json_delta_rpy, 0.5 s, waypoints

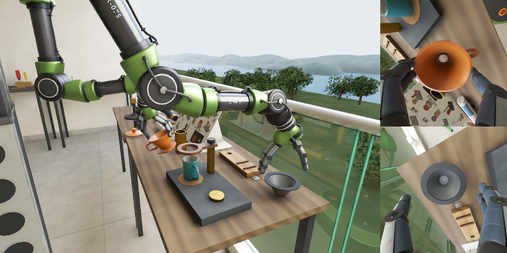R 621 -396 106, 1 0 -100, -83 56 0, 126, tips 0 -75 146, 12 74 146, -12 74 146. L 399 48 140, 34 -23 -91, -49 79 -38, 92, tips 0 56 146, 12 -53 146, -12 -53 146. Base. Camera -18 -744 471, 56 77 -31, 80 -59 -1

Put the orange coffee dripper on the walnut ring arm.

{"right": {"position": {"x": 0.0, "y": -0.2, "z": -0.2}, "rotation": {"roll": 0.1, "pitch": 0.0, "yaw": -0.3}, "thumb": {"thumb_x": 0.0, "thumb_y": 0.6, "thumb_z": 0.1}, "index": {"index_x": 0.0, "index_y": 0.1, "index_z": -0.1}, "middle": {"middle_x": 0.0, "middle_y": -0.7, "middle_z": 0.1}}, "left": {"position": {"x": -4.6, "y": -42.9, "z": 42.6}, "rotation": {"roll": -17.2, "pitch": 8.2, "yaw": 32.8}, "grip": 0.61, "thumb": {"thumb_x": 0.0, "thumb_y": -16.3, "thumb_z": 0.9}, "index": {"index_x": 0.0, "index_y": 12.1, "index_z": 0.4}, "middle": {"middle_x": 0.0, "middle_y": 14.2, "middle_z": 0.2}}, "base": {"forward": 0.6, "left": 0.6, "turn_left": 0.0}}
